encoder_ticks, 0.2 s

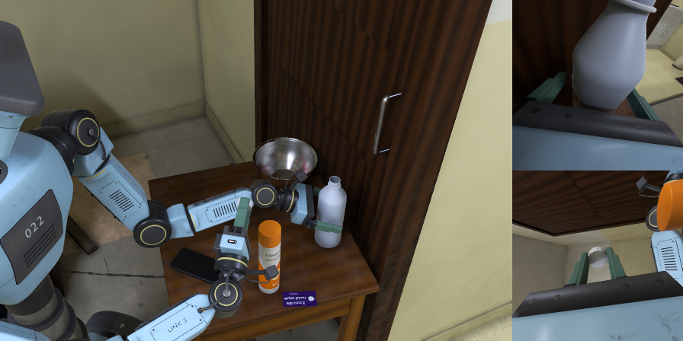R joints 47 -13 -60 57 -34 45 -14, 402 294 978, -16 94 31, -5 30 -95, 32. L joints 18 6 39 82 26 -34 145, 556 546 770, 88 33 -34, 35 -94 0, 110. Torso joints 220. Camera 727 -443 1818, -28 69 -67, 93 37 -1
2587,1899,1364,2697,1663,2557,1893,32,2254,2113,2488,2976,2340,1656,3702,110,220

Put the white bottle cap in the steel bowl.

2586,1899,1364,2698,1663,2556,1893,0,2213,2095,2490,3053,2331,1625,3729,110,220
